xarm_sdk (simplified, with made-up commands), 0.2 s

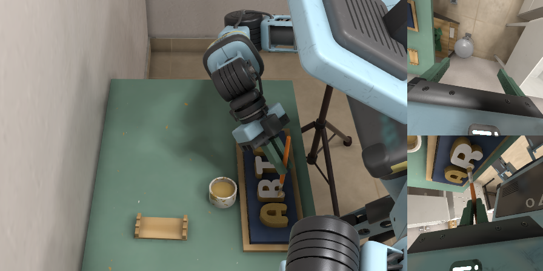R 326 20 133, -51 51 -69, -72 -70 1, 9. L 395 477 330, 0 0 -100, 0 100 0, 110. Base. Camera 525 749 1016, -3 -68 -73, -100 2 2
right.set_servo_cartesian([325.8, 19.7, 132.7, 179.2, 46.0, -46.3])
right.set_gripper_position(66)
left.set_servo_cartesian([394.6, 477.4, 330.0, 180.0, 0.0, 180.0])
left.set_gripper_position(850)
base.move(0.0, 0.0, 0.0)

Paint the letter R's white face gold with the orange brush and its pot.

right.set_servo_cartesian([327.5, 21.2, 131.7, 179.5, 45.9, -46.1])
right.set_gripper_position(0)
left.set_servo_cartesian([394.9, 477.5, 329.9, 180.0, 0.0, 180.0])
base.move(-0.1, 0.2, 0.0)
